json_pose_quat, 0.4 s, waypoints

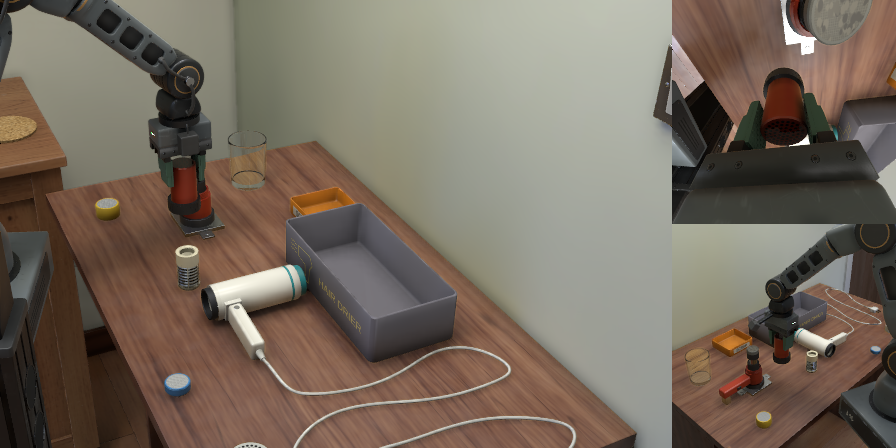R 257 -331 155, 0 1 -100, 39 -92 -1, 46. Base. Camera -1198 -422 919, 85 -11 -51, -11 -99 3
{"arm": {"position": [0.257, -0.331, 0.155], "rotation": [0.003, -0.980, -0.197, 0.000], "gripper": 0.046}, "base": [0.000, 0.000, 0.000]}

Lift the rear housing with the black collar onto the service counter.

{"arm": {"position": [0.255, -0.331, 0.087], "rotation": [0.002, -0.981, -0.192, 0.000], "gripper": 0.040}}
